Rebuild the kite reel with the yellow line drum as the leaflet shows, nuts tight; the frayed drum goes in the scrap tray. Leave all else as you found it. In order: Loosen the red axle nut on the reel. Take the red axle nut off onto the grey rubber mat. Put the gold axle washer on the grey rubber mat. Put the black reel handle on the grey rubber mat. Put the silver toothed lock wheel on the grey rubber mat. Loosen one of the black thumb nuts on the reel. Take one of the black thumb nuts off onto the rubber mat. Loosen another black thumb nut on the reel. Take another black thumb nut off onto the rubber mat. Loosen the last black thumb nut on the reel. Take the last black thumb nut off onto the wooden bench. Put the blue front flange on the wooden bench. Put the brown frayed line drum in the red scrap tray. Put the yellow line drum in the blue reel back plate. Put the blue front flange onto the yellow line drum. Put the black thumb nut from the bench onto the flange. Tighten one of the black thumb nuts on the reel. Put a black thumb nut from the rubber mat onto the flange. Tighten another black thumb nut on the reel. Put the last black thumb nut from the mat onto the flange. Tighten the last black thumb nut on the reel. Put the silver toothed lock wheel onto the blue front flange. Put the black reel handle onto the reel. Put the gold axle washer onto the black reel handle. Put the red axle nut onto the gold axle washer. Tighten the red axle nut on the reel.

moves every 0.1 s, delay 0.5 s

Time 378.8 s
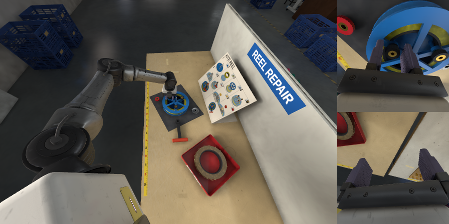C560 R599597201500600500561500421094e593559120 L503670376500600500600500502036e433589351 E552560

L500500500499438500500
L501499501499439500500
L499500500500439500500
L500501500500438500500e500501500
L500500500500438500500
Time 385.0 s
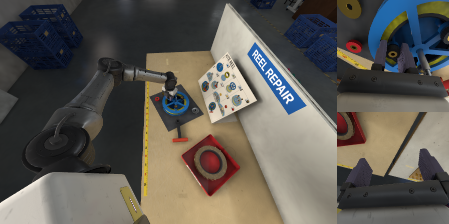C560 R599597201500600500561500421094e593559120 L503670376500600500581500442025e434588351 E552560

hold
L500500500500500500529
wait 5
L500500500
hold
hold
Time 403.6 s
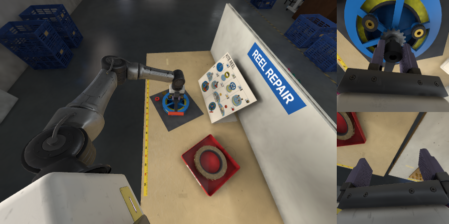C560 R599597201500600500561500421094e593559120 L514661369500600500600500496031e439586352 E552560

L500505500
hold
hold
L500501500500500500523
hold
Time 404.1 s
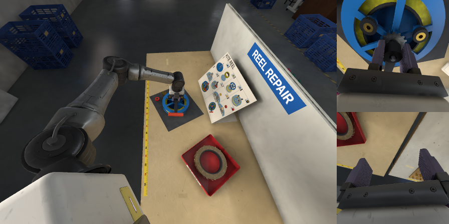C560 R599597201500600500561500421094e593559120 L514664369500600500600500496031e440587352 E552560

hold
hold
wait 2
L500499500
L500492500
L500482500
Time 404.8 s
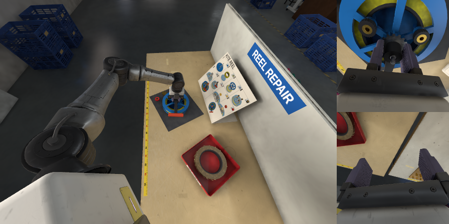C560 R599597201500600500561500421094e593559120 L514666369500600500600500496044e441588352 E552560

L499473502500498500500
L496469506500495500500
L487480517500484500500
L476496530500470500500
L469512538499462501500
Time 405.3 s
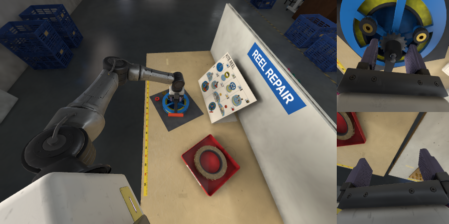C560 R599597201500600500561500421094e593559120 L514662369500600500600500496054e440586352 E552560

L469520539499461500500e493505499
L471525538500462500500e496507498
L471526536501463500500e500509499
L476529529501470500500
L484532520501480500500
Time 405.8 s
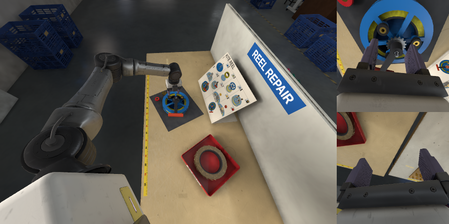C560 R599597201500600500561500421094e593559120 L506656380500600500594500533054e433584352 E552560

L493530510500489500500
L498526503
L499516501
hold
hold
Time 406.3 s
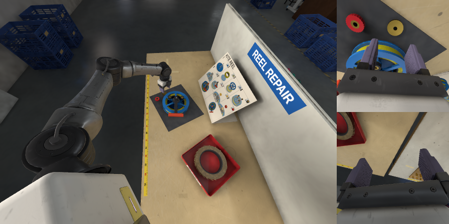C560 R599597201500600500561500421094e593559120 L492670396500600500561500579054e434589351 E552560

hold
hold
L500506500
L501511500
L501513499
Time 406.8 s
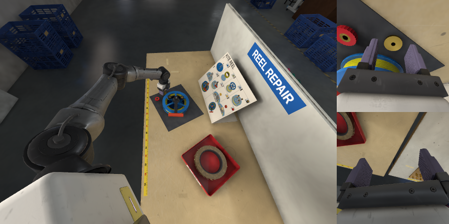C560 R599597201500600500561500421094e593559120 L492677397500600500558500581054e437593350 E552560

L501511499
hold
hold
L500500500
hold
L500500500500500500460
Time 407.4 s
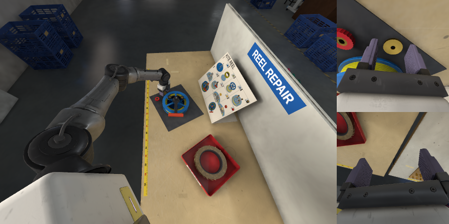C560 R599597201500600500561500421094e593559120 L492681397500600500558500581054e439595350 E552560

L500500500500500500460
L500500500500500500460
hold
L500500500500500500460
L500500500500500500462
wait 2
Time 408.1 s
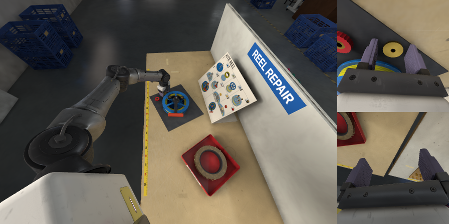C560 R599597201500600500561500421094e593559120 L492683397500600500558500581045e439596349 E552560

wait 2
L500489500
L501477500500501500500
L503463497500504500500
L508457491500509500500e486475506
L516461480500520500500
L524468470500530501500
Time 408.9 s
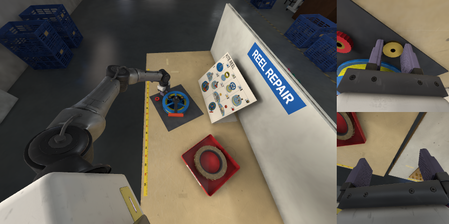C560 R599597201500600500561500421094e593559120 L492682397500600500558500581036e439596349 E552560

L528473463500536501500
L529475463499537500500
L529479464499537500500
L528484465499535500500
L523493471500529500500
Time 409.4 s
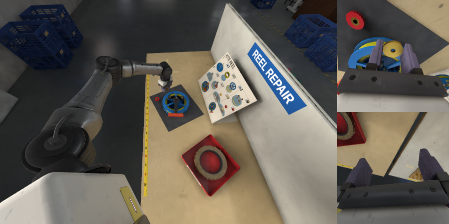C560 R599597201500600500561500421094e593559119 L497664391500600500574500567036e433587352 E552560

L516500480500520500500e512497501
L507503490500510500500e508498501
hold
hold
L500500500499500500500
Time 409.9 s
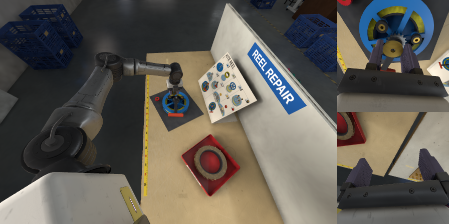C560 R600597200500600500561500421094e593559120 L512653372500600500600500505036e436583352 E552560

hold
L500500500500500500500
L500500500
L500502500
L500504500
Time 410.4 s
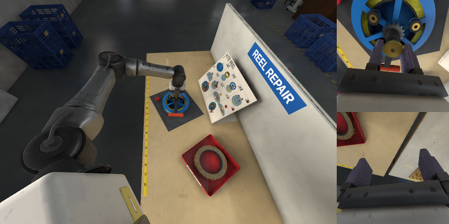C560 R599596201500600500561500421094e593559120 L514653369500600500600500496036e438582353 E552560

L500506500
L500506500
L500506500
L500506500
L500506500
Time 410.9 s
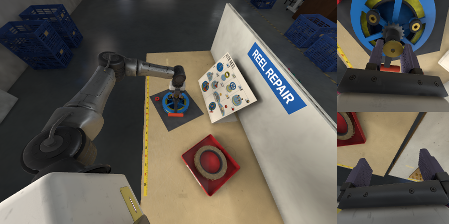C560 R599596201500600500561500421094e593559120 L514654369500600500600500496036e438583353 E552560

L500506500
L500506500
L500505500
L500503500
hold
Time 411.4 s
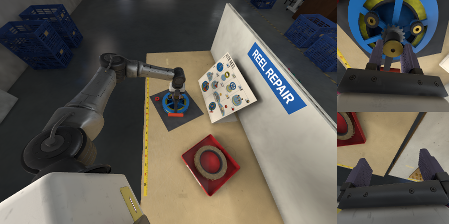C560 R599596201500600500561500421094e593559120 L514657369500600500600500496036e439584352 E552560

hold
L500501500500500500515
hold
hold
hold
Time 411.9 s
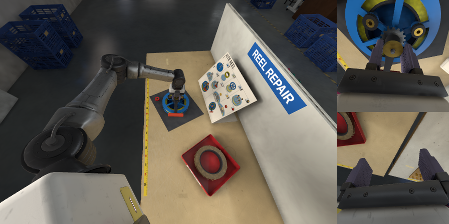C560 R599596201500600500561500421094e593559120 L514659369500600500600500496036e440585352 E552560

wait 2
L500494500
L499483501500498500500
L492478503500488500500
L480485507500470500500
L469497510500456500500
L465506511500451500500
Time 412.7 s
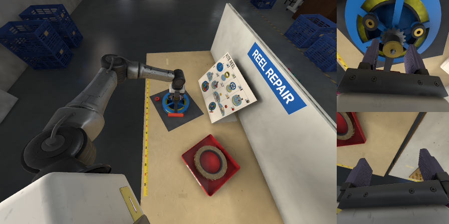C560 R599596201500600500561500421094e593559120 L514660369500600500600500496051e439585352 E552560

L466511511500450500500e476499497
L467515511500450500500e477499496
L467518512500450500500e480501496
L466520512500449500500e479501495
L466522511500450500500e481502495
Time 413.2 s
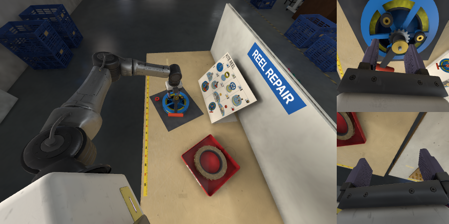C560 R599596201500600500561500421094e593559120 L507653371500600500595500533051e432582352 E552560

L467525511500452500500e484505495
L473527509500461500500e490507496
L484526505500476500500e498507498
L494520502500490500500
L499511500500497500500
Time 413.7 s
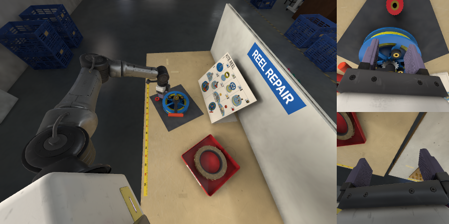C560 R599597201500600500561500421094e593559120 L488662378500600500523500597051e418583350 E552560

L500503500
hold
hold
hold
L501507500
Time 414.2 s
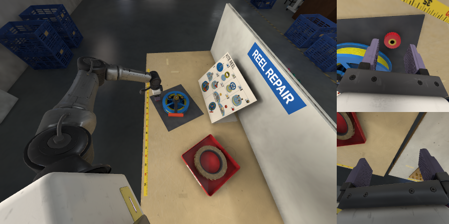C560 R600597201500600500561500421094e593559120 L478675381500600500475500597051e416586349 E552560

L501515500
L501518499
L500516499
L500509499
hold
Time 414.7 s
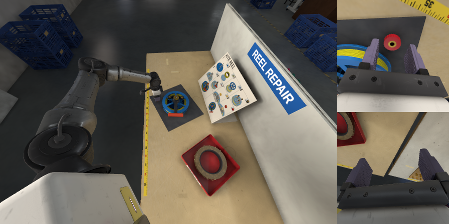C560 R599597201500600500561500421094e593559120 L478676381500600500475500597051e417587349 E552560

hold
hold
L500500500500500500460
L500500500500500500460
L500500500500500500460
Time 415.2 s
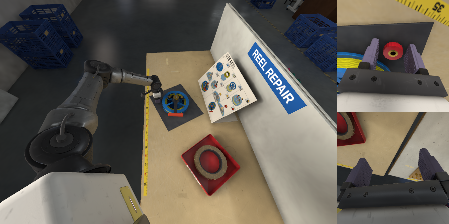C560 R599597201500600500561500421094e593559120 L478682381500600500475500597051e419590349 E552560

hold
L500500500500500500460
L500500500500500500461
hold
hold
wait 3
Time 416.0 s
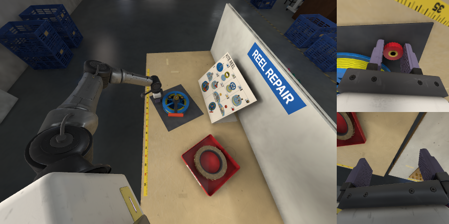C560 R599597201500600500561500421094e593559120 L478682381500600500475500597033e419590349 E552560

hold
L500488500
L501476500500498500500
L506465499500487500500
L513462496500474500500
L520467493500462500500
L523476492500455500500e510494504
L525482492500452500500e513496504
L525483492500451500500e514497504
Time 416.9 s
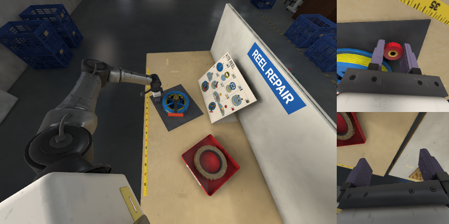C560 R599597201500600500561500421094e593559120 L479675381500600500472500596032e416586349 E552560

L524484492500451500500
L524484492500451499500
L525486492499451499500
L525488492499451500500
L525491492500451500500
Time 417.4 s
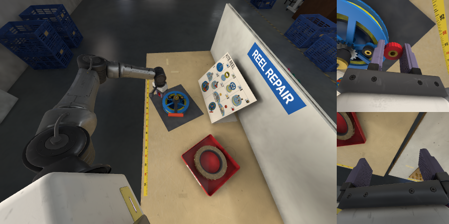C560 R599597201500600500561500421094e593559120 L490661377500600501415500552032e420583350 E552560

L524494492500452500500e518501502
L523496492500453500500
L522497493500455500500
L518500494500464500500
L512502496500475500500
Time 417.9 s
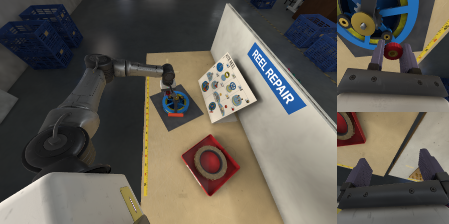C560 R599597201500600500561500421094e593559120 L502654373500600500406500467032e428584352 E552560

L506502498500487500500
hold
L500500500500499500500
hold
hold
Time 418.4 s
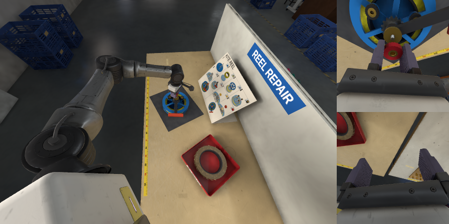C560 R599597201500600500561500421094e593559120 L513653369500600500453500412032e436586352 E552560

L500501500
L500503500
L500505500
L499505500
L499506500
L500506500
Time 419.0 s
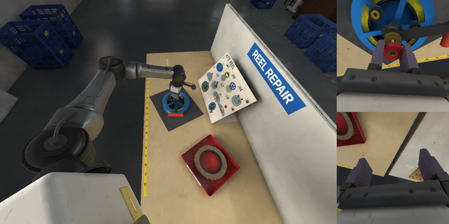C560 R599597201500600500561500421094e593559120 L514653369500600500460500408032e437587352 E552560

L501506500
L501504500
hold
hold
L500501500501524500500e500496501
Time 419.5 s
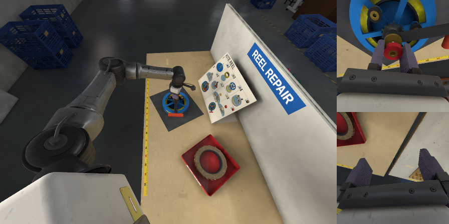C560 R599597201500600500561500421094e593559120 L514656369500600500460500408032e437588352 E552560

L500501500501548500500
L500501500500560500500
L500501500500561500500
L499501500501561500500e501496501
L499501500500561500500
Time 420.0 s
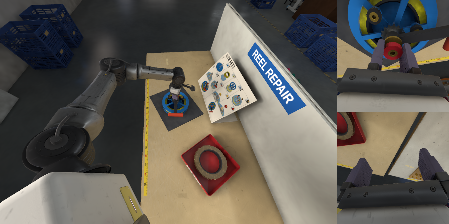C560 R599597201500600500561500421094e593559120 L514657369500600500458500409032e438588352 E552560

L499501500500561500500
L499501500500561500500
L499501500500561500500e501495501
L499501500500561500500
L499501500500560500500
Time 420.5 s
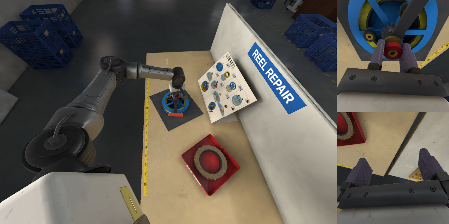C560 R600597201500600500561500421094e593559120 L514657369500600500400500493032e438586352 E552560

L499501500500560500500
L499501500500561500500
L499501500500561500500e501495501
L499501500500561500500
L499501500500561500500
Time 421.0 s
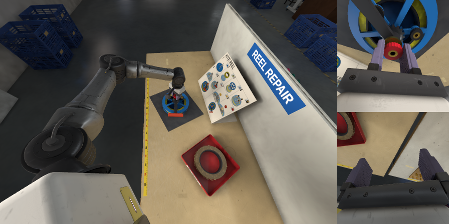C560 R599597201500600500561500421094e593559120 L514657369500600500440500580032e438585352 E552560

L499501501500560500500
L499501501500560500500
L499501501500561500500e499497500
L499501501500561500500
L499501501500561500500
